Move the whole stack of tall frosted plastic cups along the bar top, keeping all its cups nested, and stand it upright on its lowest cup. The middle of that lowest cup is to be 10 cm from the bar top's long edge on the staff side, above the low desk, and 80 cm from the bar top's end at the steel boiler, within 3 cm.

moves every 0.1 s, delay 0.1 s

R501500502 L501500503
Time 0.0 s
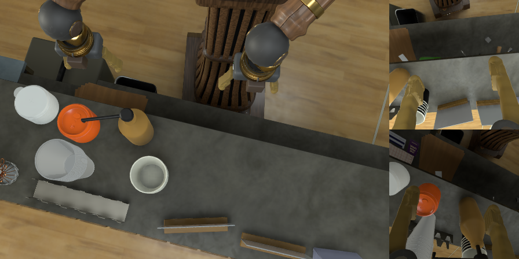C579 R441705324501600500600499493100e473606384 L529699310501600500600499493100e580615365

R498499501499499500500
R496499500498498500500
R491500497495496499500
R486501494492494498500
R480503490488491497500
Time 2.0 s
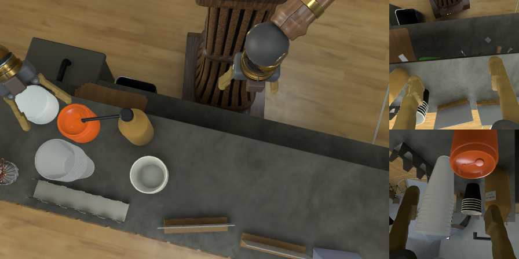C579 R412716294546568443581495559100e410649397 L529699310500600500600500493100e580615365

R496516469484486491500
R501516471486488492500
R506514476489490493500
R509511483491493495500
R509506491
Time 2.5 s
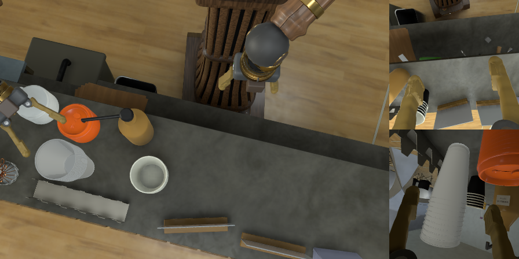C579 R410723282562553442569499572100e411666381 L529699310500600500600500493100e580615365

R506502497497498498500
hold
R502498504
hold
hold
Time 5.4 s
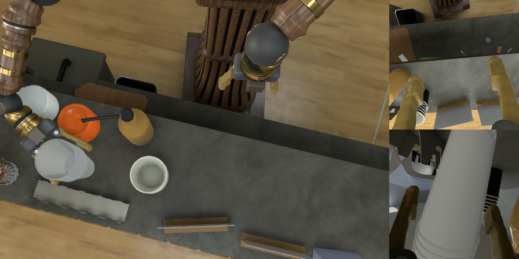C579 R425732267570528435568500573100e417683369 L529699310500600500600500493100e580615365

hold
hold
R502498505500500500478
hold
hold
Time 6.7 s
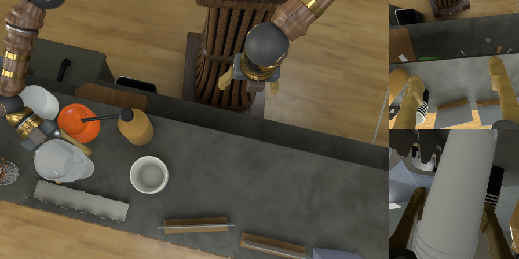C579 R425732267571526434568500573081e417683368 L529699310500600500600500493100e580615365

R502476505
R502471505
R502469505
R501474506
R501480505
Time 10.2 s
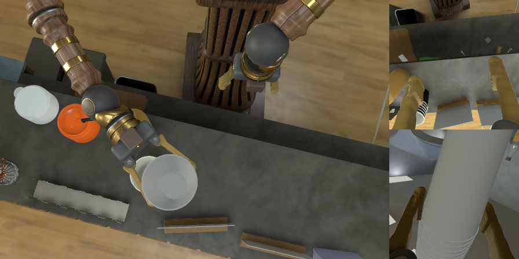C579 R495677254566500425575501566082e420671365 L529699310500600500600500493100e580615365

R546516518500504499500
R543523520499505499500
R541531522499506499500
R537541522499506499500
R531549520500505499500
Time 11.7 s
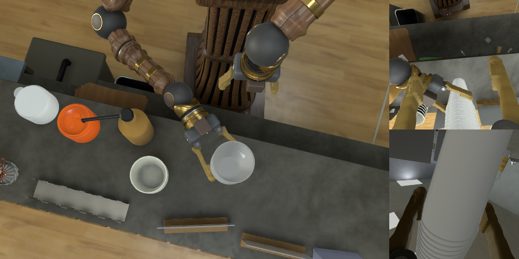C579 R521723266557499418582500557082e441734372 L529699310500600500600500493100e580615365

R501512503
R500510503
R501507503
R501505503
hold
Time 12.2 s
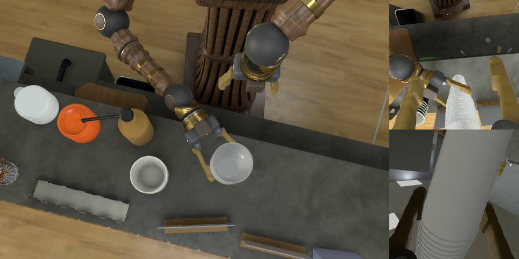C579 R521727266557499418582500557082e443736374 L529699310500600500600500493100e580615365

hold
hold
R501503502501500500518
hold
R500501502
hold
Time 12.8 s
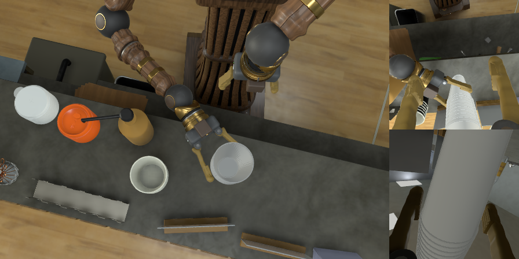C579 R521728266558499418582500557100e443736374 L529699310500600500600500493100e580615365

R500499503
R498499506
R495499511
R489496519500501501500
R484493529501501501500
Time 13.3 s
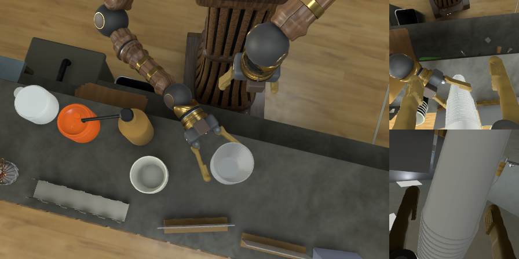C579 R519728268557499418582500557100e441736376 L529699310500600500600500493100e580615365

R478488538503503502500
R475485545505503503500e466481515
R475482544506504504500e464474512
R478483540507504504500e466469506
R484486531506504503500e474471500
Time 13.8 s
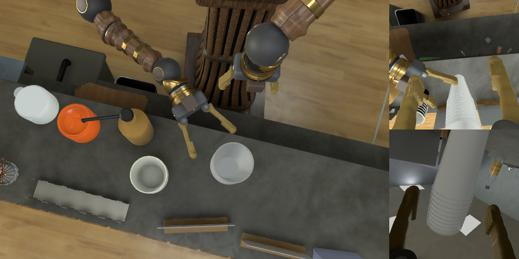C579 R510722283553507416584500554100e427730385 L529699310500600500600500493100e580615365

R489490522504503502500e483477495
R494494514
hold
hold
hold
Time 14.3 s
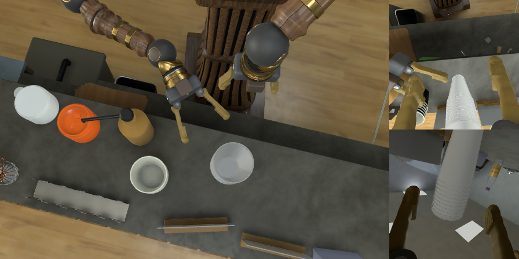C579 R507720288551511415586500551100e422724387 L529699310500600500600500493100e580615365

hold
hold
hold
hold
hold
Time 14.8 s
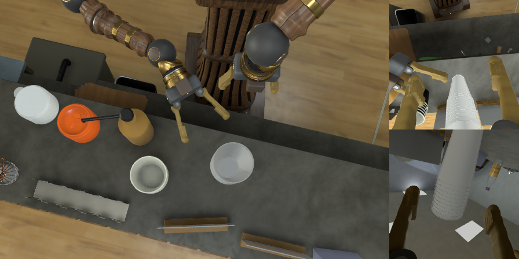C579 R507720288551511415586500551100e422724387 L529699310500600500600500493100e580615365

hold
hold
hold
hold
hold
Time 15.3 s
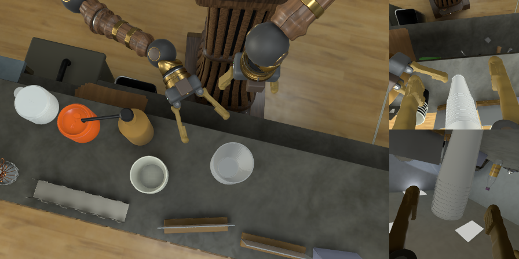C579 R507720288551511415586500551100e422724387 L529699310500600500600500493100e580615365

done
